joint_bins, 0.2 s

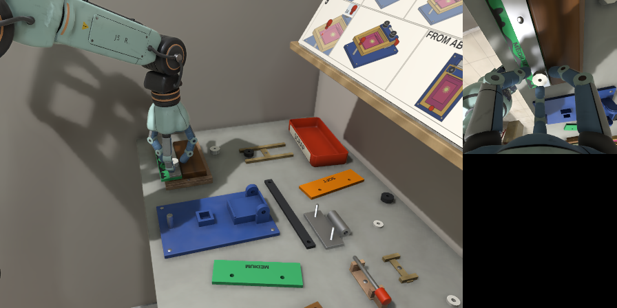R joints -19 1 103 -5 63 84, 416 130 50, 0 0 -100, 46 -89 0, 35, tips 0 -25 147, 22 13 147, -22 13 147. Torso joints 54. Base. Camera 145 -558 523, 45 72 -53, 85 -53 0

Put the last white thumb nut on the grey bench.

128 128 128 128 128 129 62 128 128 128 128 128 128 128 128 128 128 128 128 128
